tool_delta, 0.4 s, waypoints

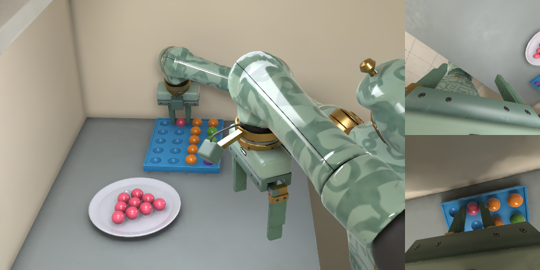R -73 779 1322, 2 96 26, 100 0 -7, 32. L 74 531 637, 0 100 0, -36 0 93, 110. Base. Camera 813, -1 53 85, 100 1 0

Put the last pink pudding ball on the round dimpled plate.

R499500502500501500495 L500500500 B500500500
